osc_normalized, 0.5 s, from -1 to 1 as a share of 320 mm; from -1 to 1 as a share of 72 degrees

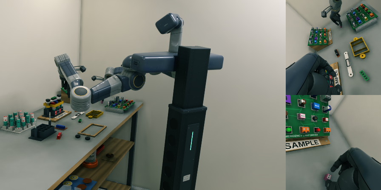R 683 63 34, 0 0 -100, 97 -22 0, 11, tips 15 29 125, 15 65 125, 7 43 74, -10 40 66, -21 39 60. L 407 411 168, -1 0 -100, -82 58 0, 11, tips 15 -28 124, 15 -65 125, 6 -43 74, -10 -40 66, -21 -39 59. Base. Camera -1181 1041 650, 79 -56 -26, -56 -82 9

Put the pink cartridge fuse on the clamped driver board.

[0.002, -0.001, -0.036, 0.000, 0.000, 0.000, 0.78, 0.000, 0.000, 0.000, 0.000, 0.000, 0.000, 0.000, 0.000, 0.000, 0.000, 0.000, 0.000, 0.000, 0.000, 0.000, 0.000, 0.000, 0.000, 0.000, 0.000, 0.000, 0.79, 0.000, 0.000, 0.000, 0.000, 0.000, 0.000, 0.000, 0.000, 0.000, 0.000, 0.000, 0.000, 0.000, 0.000, 0.000, 0.000, 0.000, 0.000]
